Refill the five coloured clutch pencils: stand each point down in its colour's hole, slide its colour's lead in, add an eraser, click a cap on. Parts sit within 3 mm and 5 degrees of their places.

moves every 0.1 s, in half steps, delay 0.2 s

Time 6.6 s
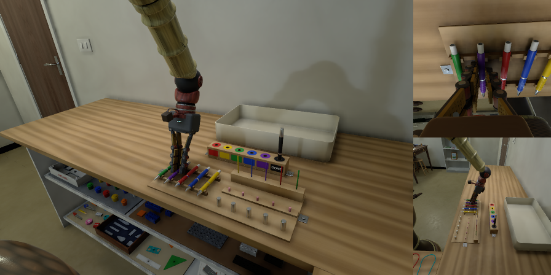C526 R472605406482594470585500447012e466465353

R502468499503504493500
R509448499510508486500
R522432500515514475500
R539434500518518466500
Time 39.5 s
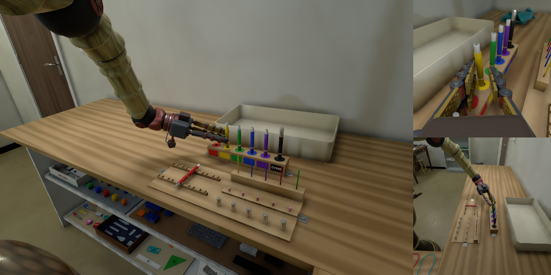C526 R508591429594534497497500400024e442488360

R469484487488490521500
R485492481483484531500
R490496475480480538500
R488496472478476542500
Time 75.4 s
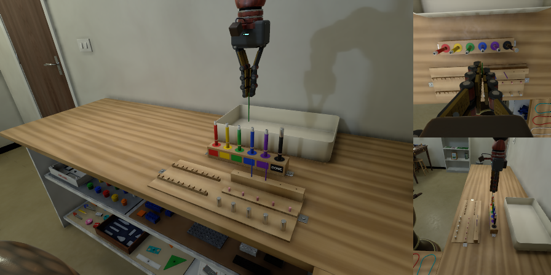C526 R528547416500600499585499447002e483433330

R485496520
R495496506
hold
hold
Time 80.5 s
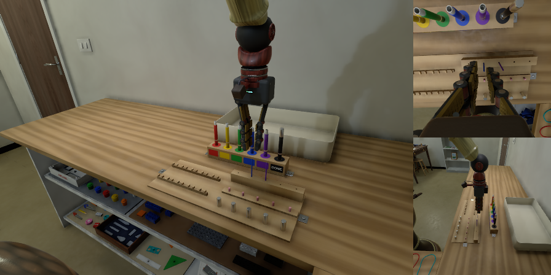C526 R527579390500600500585500447016e487435326

R499528498
R498522497
R499510498
hold
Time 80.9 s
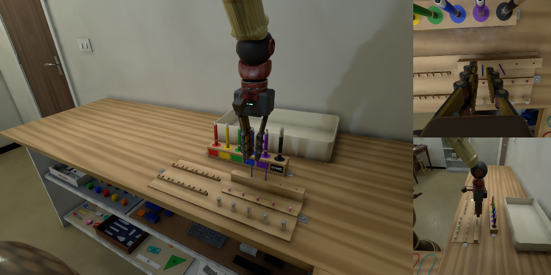C526 R528586389500600500585500447016e489440328

hold
Re507500510
hold
hold
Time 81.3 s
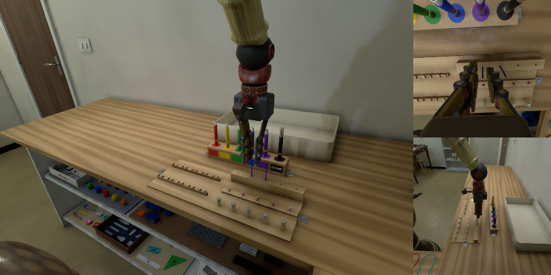C526 R528588389500600500585500447016e489441328

R499498498500500500484
hold
hold
hold
hold
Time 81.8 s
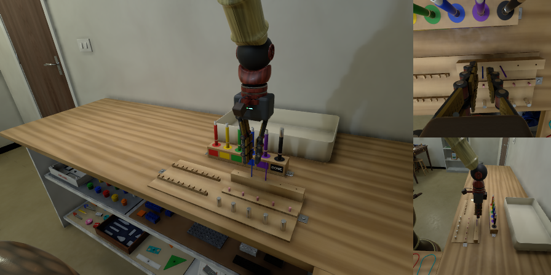C526 R528588389500600500585500447016e489440329

hold
hold
hold
hold
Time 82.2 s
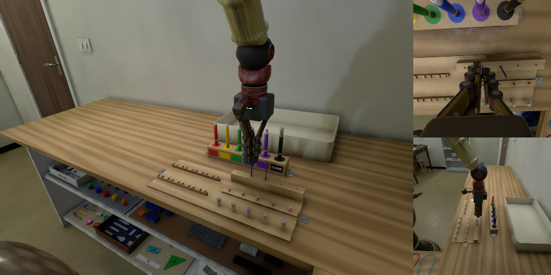C526 R528588389500600500585500447003e489440329

hold
R499494498
R499480498
R499462498
R499442498
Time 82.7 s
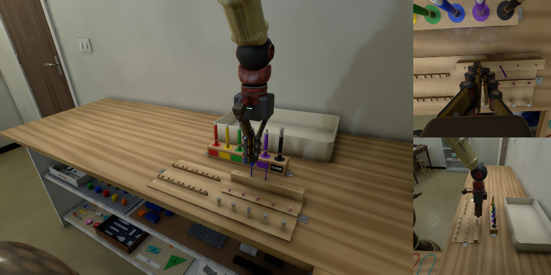C526 R528588389500600500585500447002e489440329

R499428498
R501412504
R503404515500500500500
R507404539
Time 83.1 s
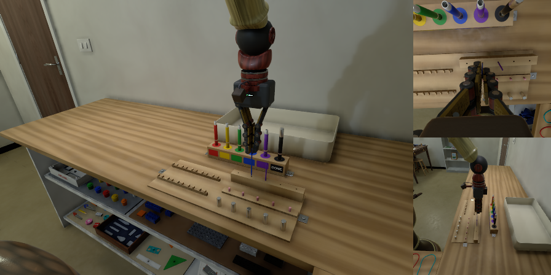C526 R528578389500600500585500447002e487434325

R512408562
R514418580
R514432587
R514452580
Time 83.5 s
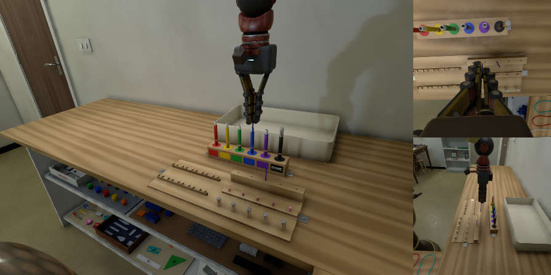C526 R529560395500600500585500447002e484428323

R512468567
R507484549
R506492533
R503496515
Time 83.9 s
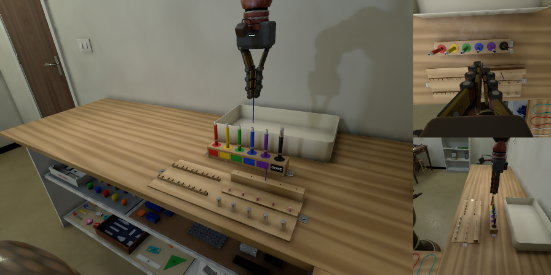C526 R533548414500600499585500447002e485434330

hold
R499496498
hold
hold
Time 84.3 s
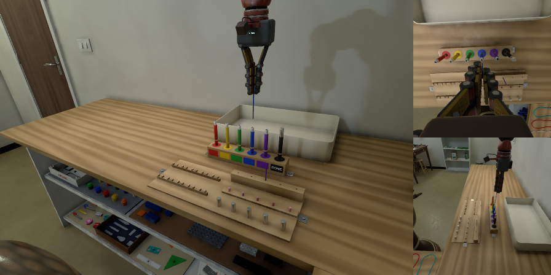C526 R533547419500600500585500447002e485437333

hold
R499512498
R497528499
R497534499
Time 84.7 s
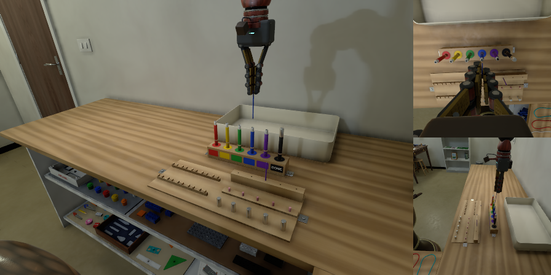C526 R533547419500600500585500447002e485437333

R499528498
R501526497
R499528496
R498532497
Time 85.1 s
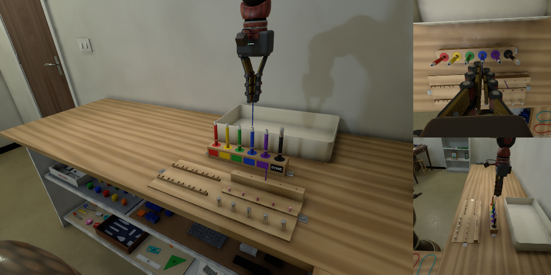C526 R533554419500600500585500447002e486440334

R498538497
R498546497
R499548496
R499544496
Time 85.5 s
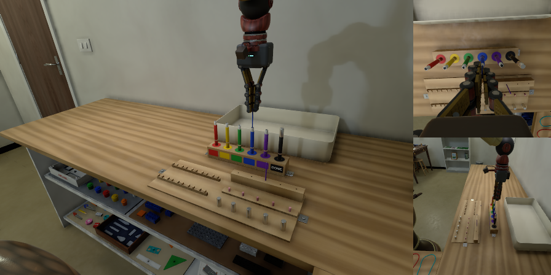C526 R533562419500600500585500447002e487444336

R499534496
R498526497
R499516498
R499506498
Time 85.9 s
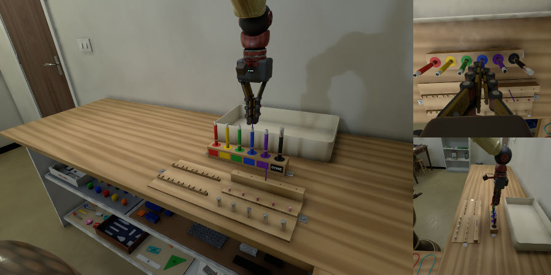C526 R533572419500600500585500447002e488448338

hold
hold
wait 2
R499496498500500500510
hold
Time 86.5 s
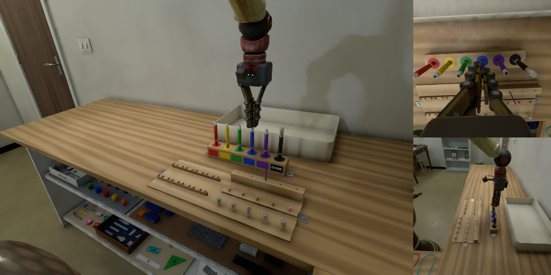C526 R533574419500600500585500447002e489450339

hold
hold
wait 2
R499494496
R498482494
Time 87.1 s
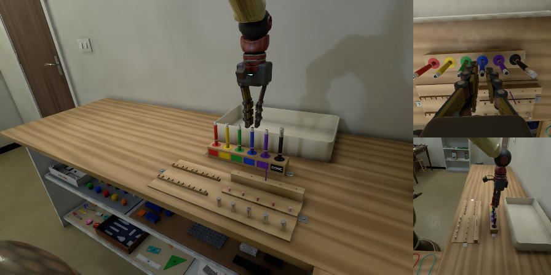C526 R533574419500600500585500447014e488450339

R495470489
R497468475
R501476453
R509492425
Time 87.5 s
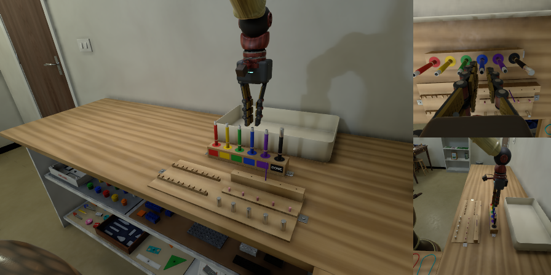C526 R533571418500600500585500447016e488447338

R513506403
R513524393
R511532397
R508538414
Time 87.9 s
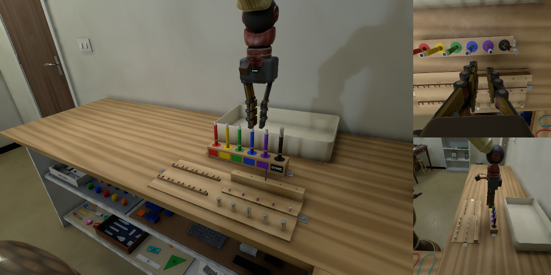C526 R534569404500600500585500447016e488439330

R506534435
R503532459
R500532478
R500530493
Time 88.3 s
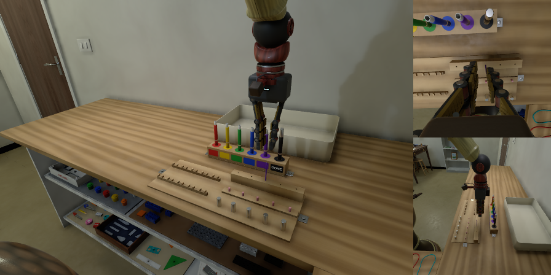C526 R537577386500600501585500447016e491435323

R498530497
R497528499
R496522498
R498512497
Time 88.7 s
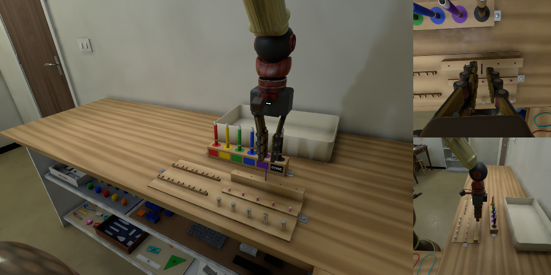C526 R537584383500600500585500447016e493439324

hold
hold
hold
hold
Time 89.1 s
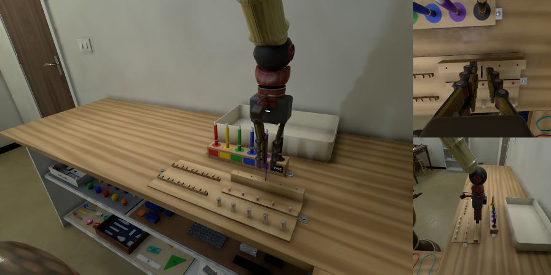C526 R537588383500600500585500447016e494441325

hold
R496496501
hold
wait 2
R499496498500500500484
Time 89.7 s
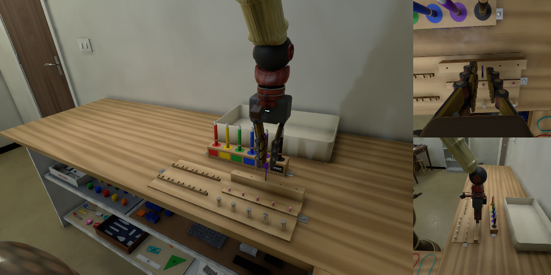C526 R536588383500600500585500447016e494441325

hold
hold
hold
hold
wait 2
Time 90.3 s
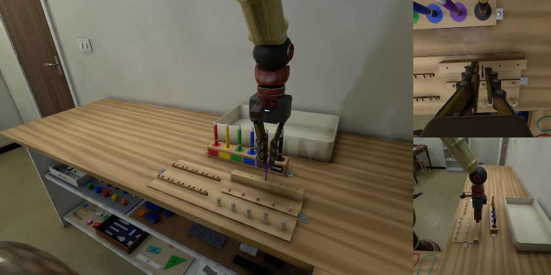C526 R536588383500600500585500447007e494441325

hold
hold
hold
R499488498
R499474498
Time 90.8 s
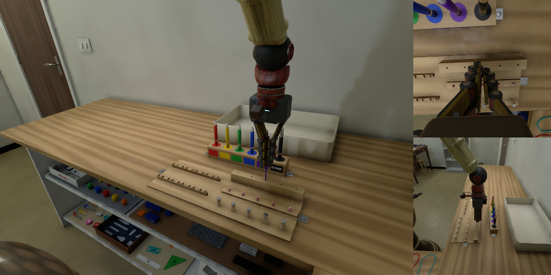C526 R536588383500600500585500447002e494441325

R499454498
R499436498
R499418503
R500408510
